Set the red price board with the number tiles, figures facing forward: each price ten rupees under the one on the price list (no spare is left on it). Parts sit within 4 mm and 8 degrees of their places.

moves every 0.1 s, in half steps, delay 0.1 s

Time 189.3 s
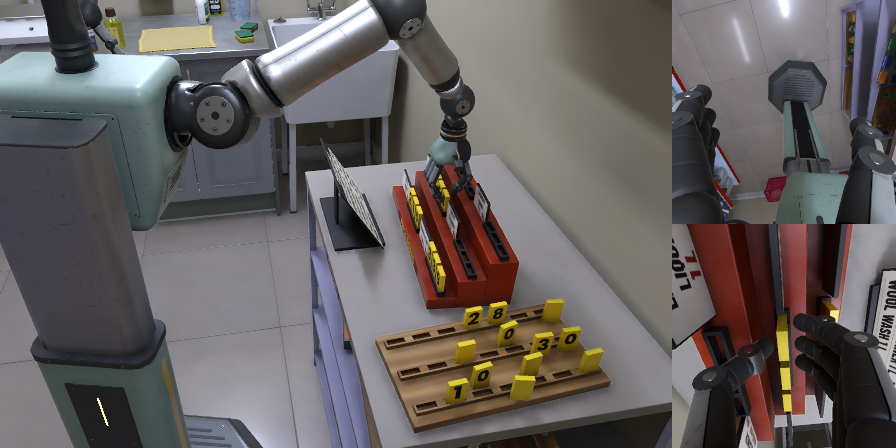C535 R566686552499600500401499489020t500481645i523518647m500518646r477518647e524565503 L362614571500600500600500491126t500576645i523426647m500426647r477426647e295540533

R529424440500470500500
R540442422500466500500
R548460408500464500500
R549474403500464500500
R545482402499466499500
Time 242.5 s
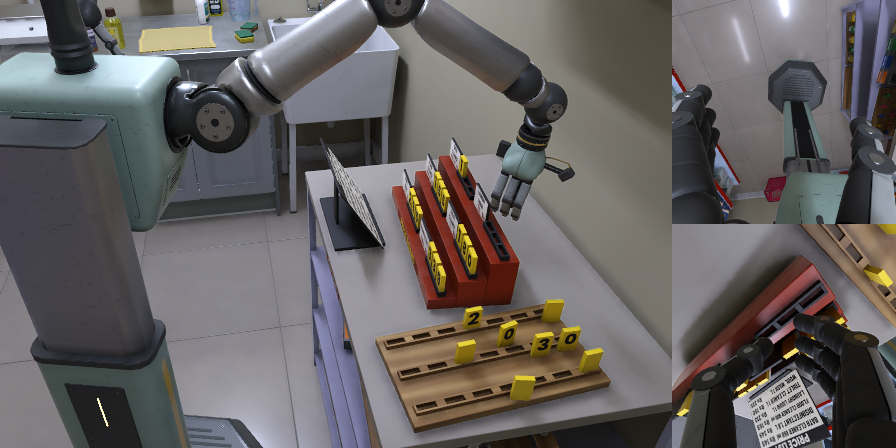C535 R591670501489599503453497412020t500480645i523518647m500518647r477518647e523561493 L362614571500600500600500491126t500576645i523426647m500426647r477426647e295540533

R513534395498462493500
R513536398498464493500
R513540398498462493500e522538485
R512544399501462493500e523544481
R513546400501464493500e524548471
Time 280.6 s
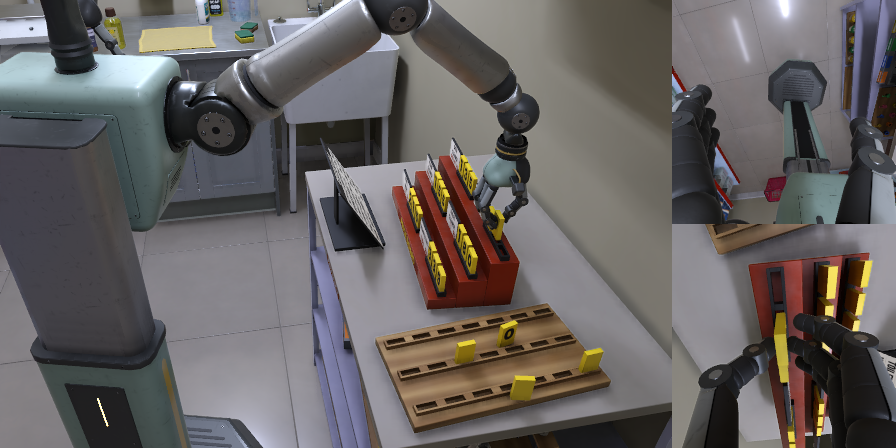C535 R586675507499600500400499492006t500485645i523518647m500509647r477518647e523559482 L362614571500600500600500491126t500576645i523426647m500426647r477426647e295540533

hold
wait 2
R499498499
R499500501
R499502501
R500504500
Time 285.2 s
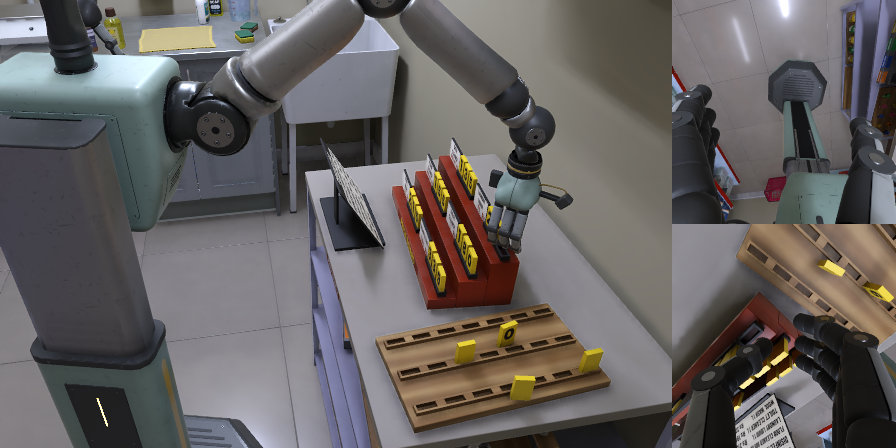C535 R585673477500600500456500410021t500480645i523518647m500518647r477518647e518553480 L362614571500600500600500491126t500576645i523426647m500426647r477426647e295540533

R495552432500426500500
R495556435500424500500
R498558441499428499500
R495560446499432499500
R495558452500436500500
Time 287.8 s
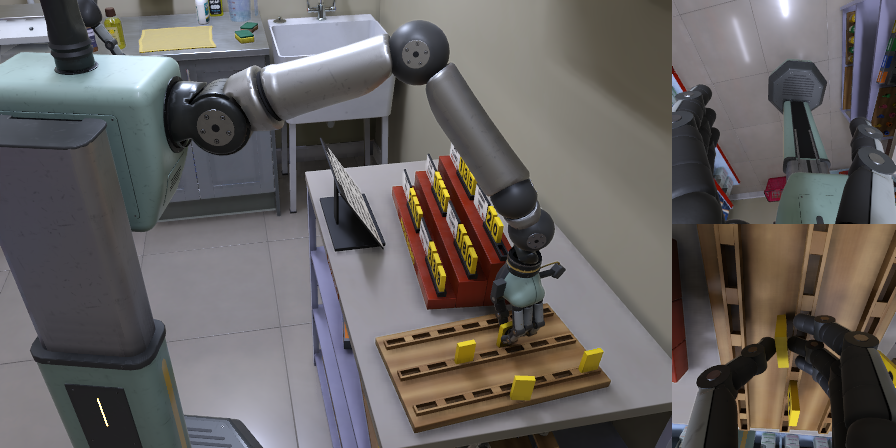C535 R584706455500600500542500409008t500484645i523518647m500510647r477518647e532578478 L362614571500600500600500491126t500576645i523426647m500426647r477426647e295540533

Rt500502500m500495499
Rt500503499m500493498
Rt500504499m500492497
Rt500505498m500492496
Rt500506497m500492495
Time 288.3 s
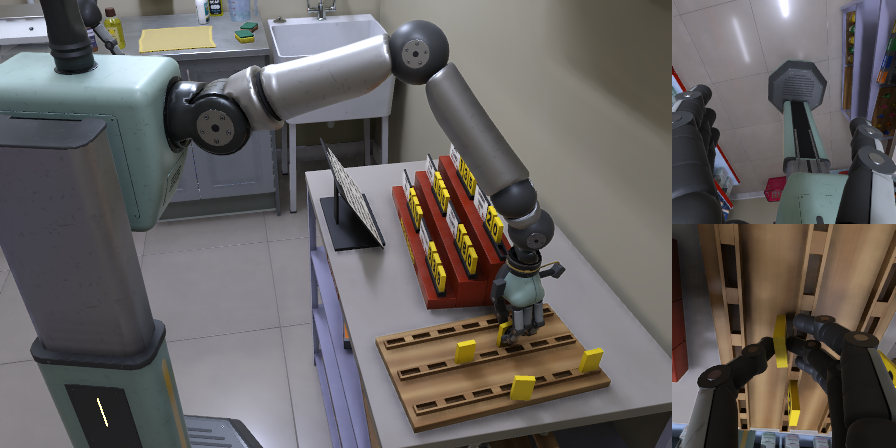C535 R584706455500600500542500409006t500484646i523518647m500508647r477518647e532578478 L362614571500600500600500491126t500576645i523426647m500426647r477426647e295540533

hold
hold
hold
R499480499
R497458500500504500500
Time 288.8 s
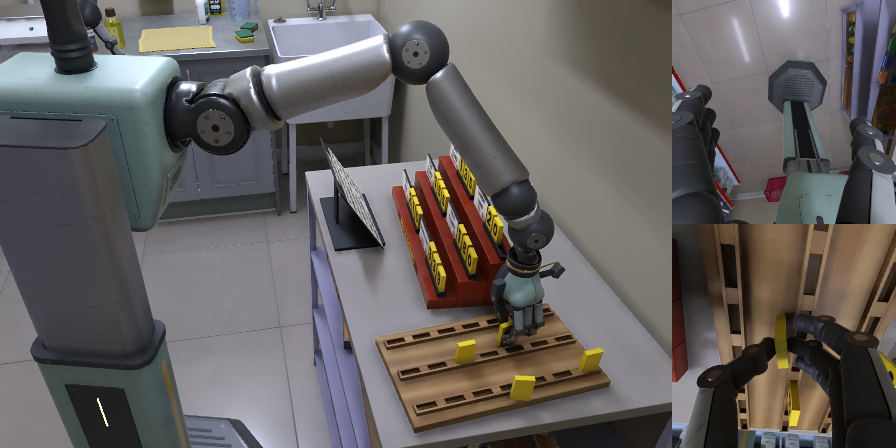C535 R584704456500600500542500409006t500485644i523518647m500509646r477518647e532577478 L362614571500600500600500491126t500576645i523426647m500426647r477426647e295540533

R497432506500524500500
R496414513500546500500
R499406521500562500500
R500404530500572500500
R500404538500576500500
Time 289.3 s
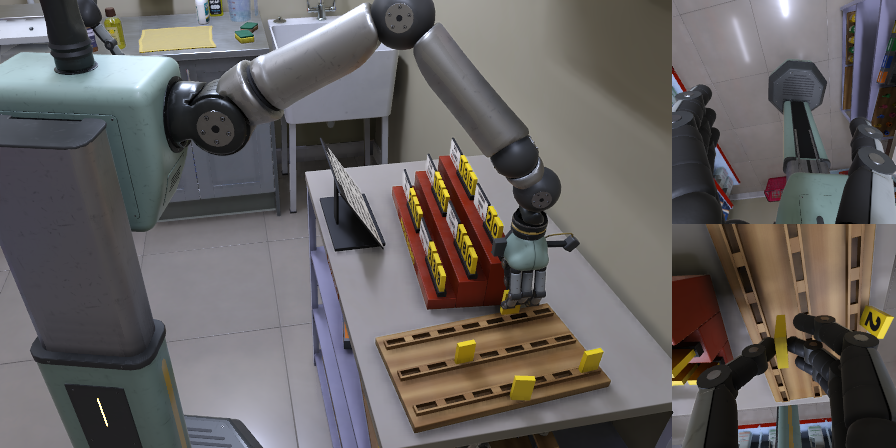C535 R585685460500600500505500400006t500485644i523518647m500509646r477518647e525564479 L362614571500600500600500491126t500576645i523426647m500426647r477426647e295540533

R500408544500574500500
R502414548500574500500
R502418554501574501500
R502434565501574501500
R503462573500572500500
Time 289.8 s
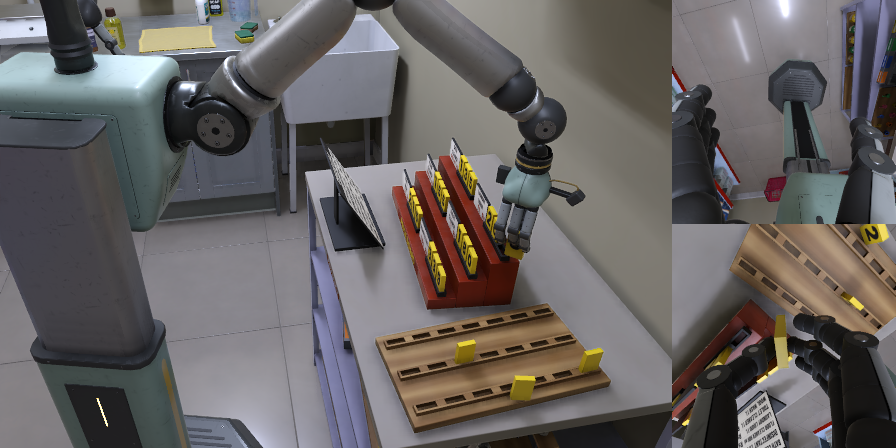C535 R585660476500600499434499425006t500485644i523518647m500509646r477518647e513548478 L362614571500600500600500491126t500576645i523426647m500426647r477426647e295540533

R503496585500576500500
R503530585500576500500
R504558566500572500500
R503568541501562499500
R498558520501540499500
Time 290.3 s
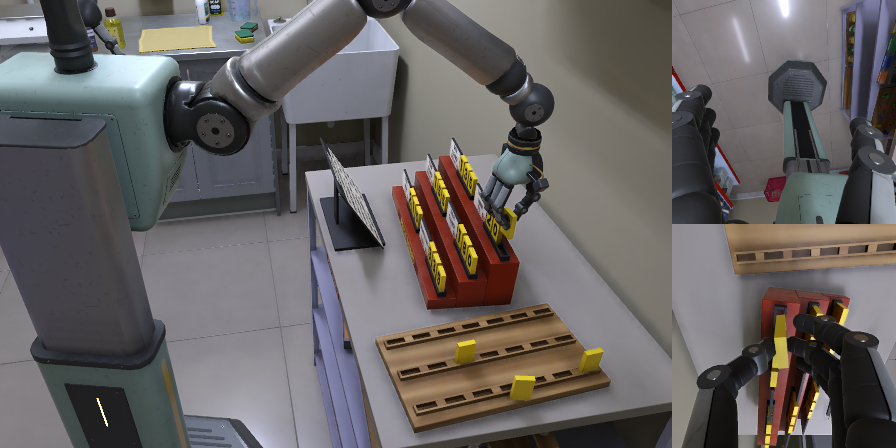C535 R587669495499600499401499484006t500485644i523518647m500509646r477518647e519555479 L362614572500600500600500491126t500576645i523426647m500426647r477426647e295540533

R496538504500518500500
R496518499
R496504499501500499500
hold
hold
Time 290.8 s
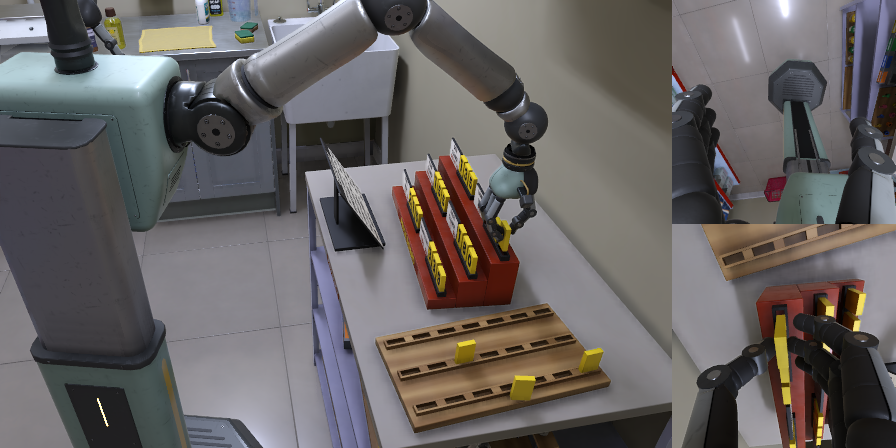C535 R587675496500600500400500492006t500485644i523518647m500509646r477518647e522558478 L362614571500600500600500491126t500576645i523426647m500426647r477426647e295540533

hold
R500500497
R501502496
R500502497
R497504497
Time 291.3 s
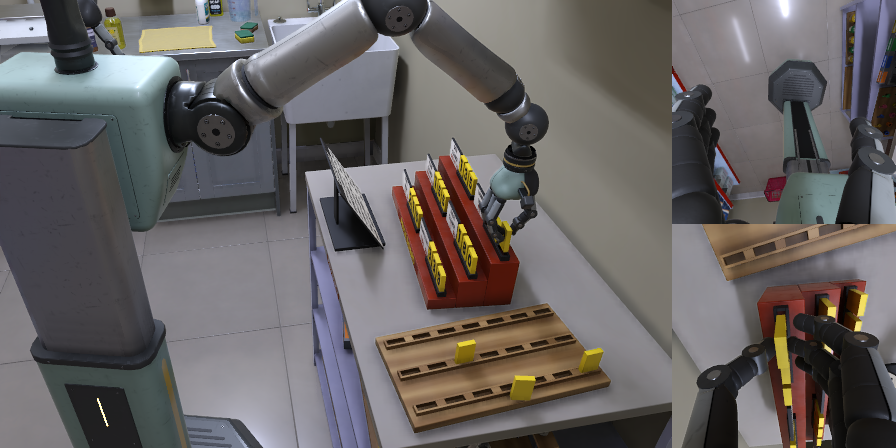C535 R587676496499600500400499492006t500485644i523518647m500509646r477518647e522559478 L362614571500600500600500491126t500576645i523426647m500426647r477426647e295540533

R497506497
R497506497
R499506499
R499506499
R499506499
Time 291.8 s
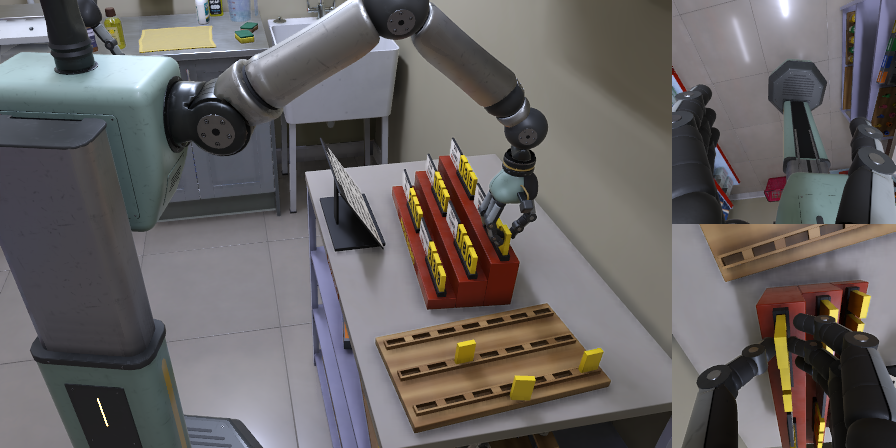C535 R587678496499600500400499492006t500485644i523518647m500509646r477518647e523560478 L362614571500600500600500491126t500576645i523426647m500426647r477426647e295540533

R497506497
R497506497
R497506497
R499504499
hold
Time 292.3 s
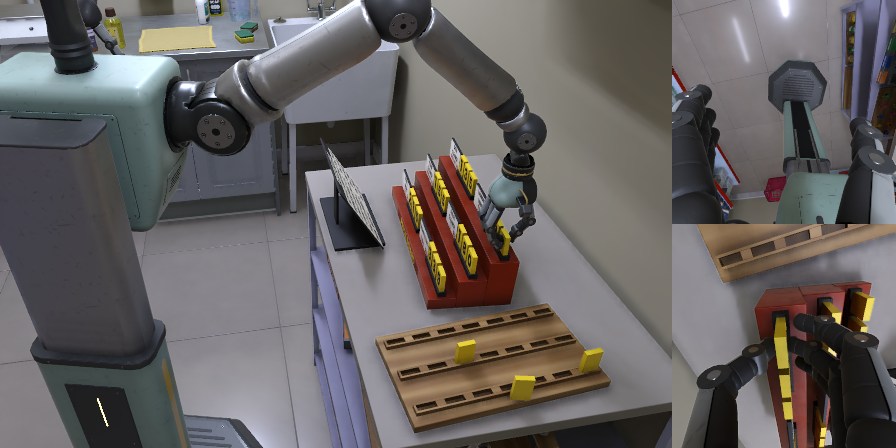C535 R587680496500600500400500492006t500485644i523518647m500509646r477518647e524561478 L362614571500600500600500491126t500576645i523426647m500426647r477426647e295540533

hold
Rt500496500m500509500
Rt500493500m500508499
Rt500490500m500508499
Rt500495500m500507500
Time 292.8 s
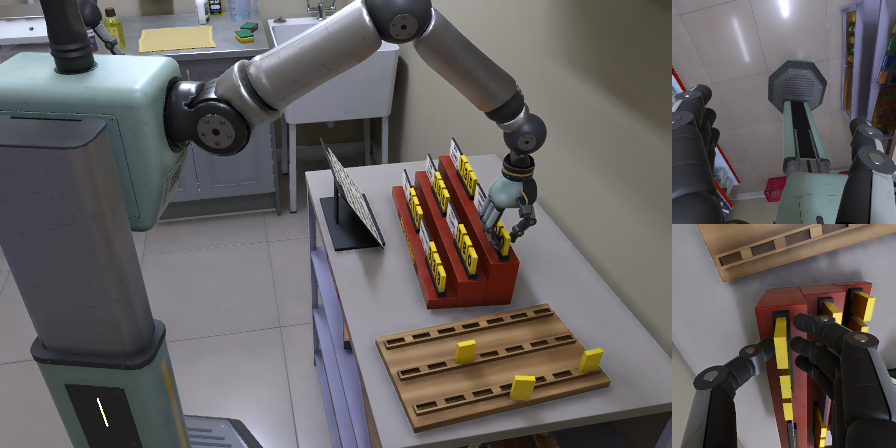C535 R587680496499600500400499492018t500480644i523518647m500516645r477518647e524561478 L362614571500600500600500491126t500576645i523426647m500426647r477426647e295540533

Rt500500501m500503501
hold
Rt500502500m500499501
hold
Rt500501500
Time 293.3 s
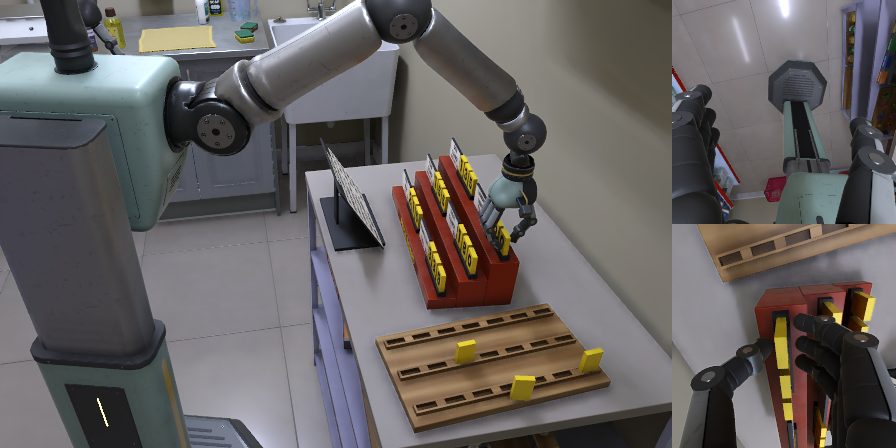C535 R587680496500600500400500492021t500480645i523518647m500518646r477518647e524561478 L362614571500600500600500491126t500576645i523426647m500426647r477426647e295540533

hold
hold
R497478497t500497500i500504500m500503500r500504500
R496456499t500493500i500507500m500507500r500507500
R490428502t500490500i500510500m500510500r500510500
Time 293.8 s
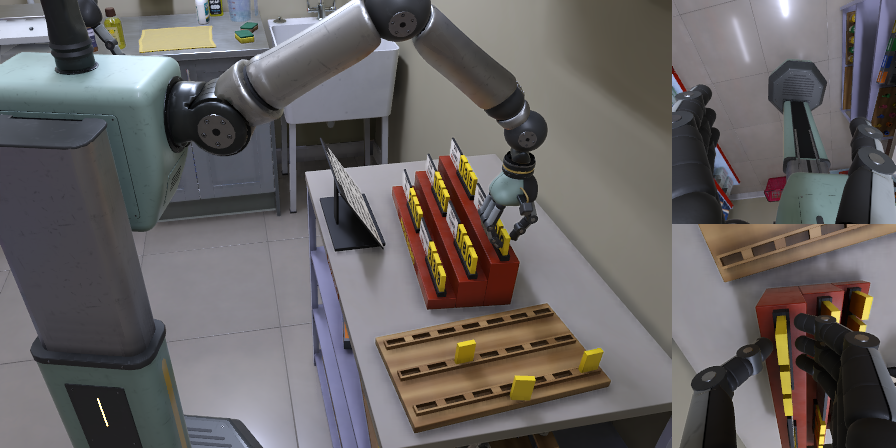C535 R587676496500600500400500492025t500478645i523521647m500521647r477521647e522559478 L362614571500600500600500491126t500576645i523426647m500426647r477426647e295540533

R482408505t500488500i500511500m500511500r500511500
R472398512t500488500i500512500m500512500r500512500
R461400518t500488500i500512500m500512500r500512500
R460406520t500487500i500512500m500512500r500512500
R460416520t500488500i500511500m500511500r500511500
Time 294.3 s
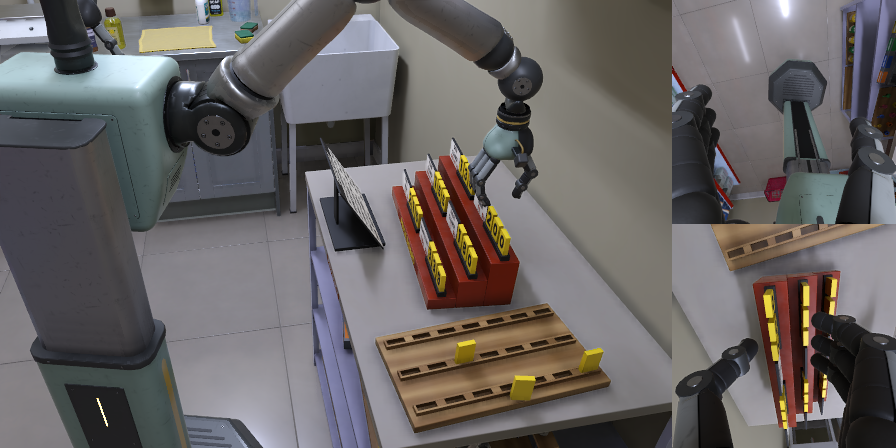C535 R580650500500600500400500491058t500462645i523538647m500538647r477538647e508543478 L362614571500600500600500491126t500576645i523426647m500426647r477426647e295540533

R468436514e467476486
R479458508e488494472
R490478502e499502480
Re500502494
hold
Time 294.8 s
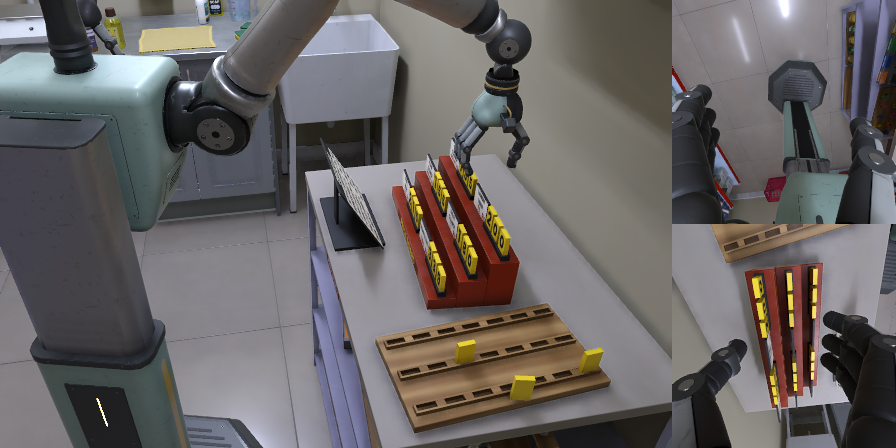C535 R575640503500600500400500491073t500454645i523545647m500545647r477545647e504540474 L362614571500600501600500491126t500576645i523426647m500426647r477426647e295540533

hold
hold
hold
hold
hold
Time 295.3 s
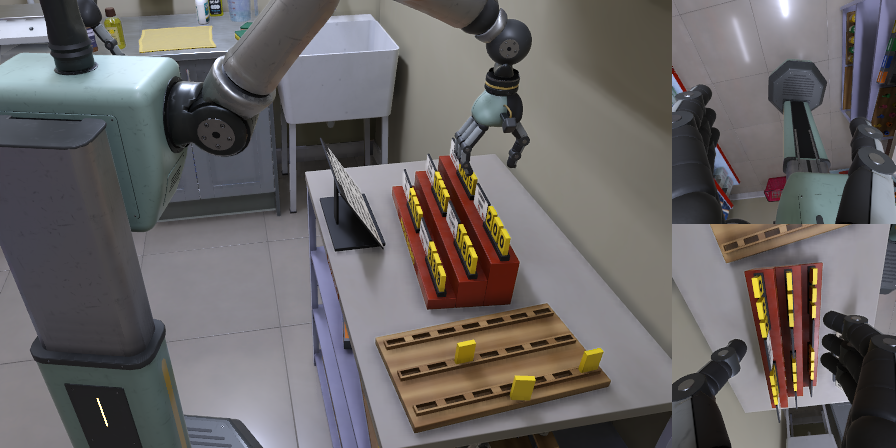C535 R575640503500600500400500491074t500454645i523545647m500545647r477545647e503540474 L362614571500600500600500491126t500576645i523426647m500426647r477426647e295540533

hold
hold
hold
hold
hold
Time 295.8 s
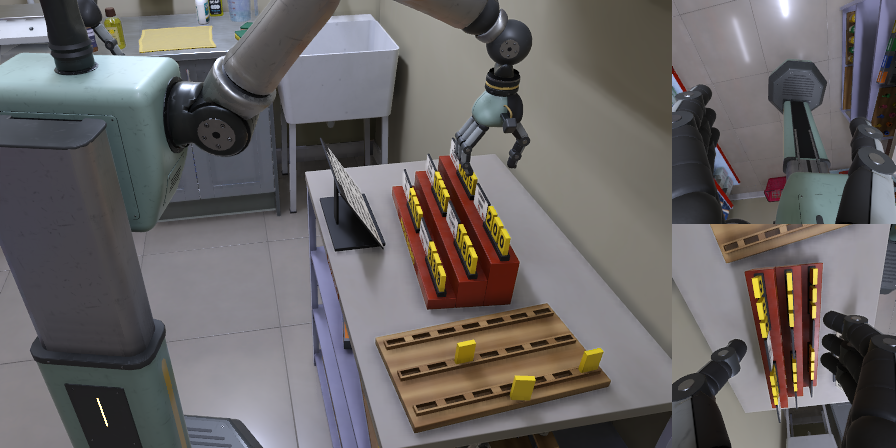C535 R575640503500600500400500491074t500454645i523545647m500545647r477545647e504540474 L362614571500600500600500491126t500576645i523426647m500426647r477426647e295540533

R497498497
hold
hold
hold
hold
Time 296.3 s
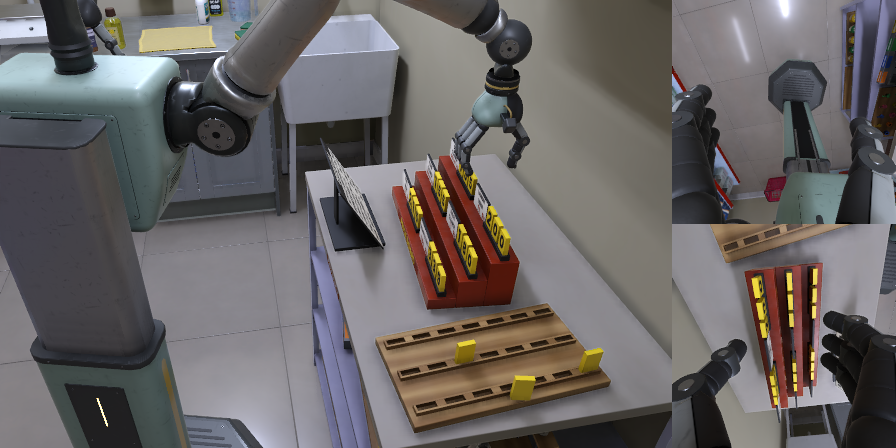C535 R575640503500600500400500491074t500454645i523545647m500545647r477545647e504540474 L362614571500600500600500491126t500576645i523426647m500426647r477426647e295540533

done
